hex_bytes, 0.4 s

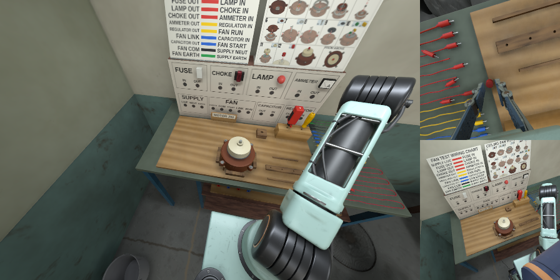R 593 661 406, 0 100 -1, -98 0 18, 30. Base. Camera 721, 0 78 63, 100 0 0

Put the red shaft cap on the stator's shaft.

7FB7FD8997FF80180DC8F800800800
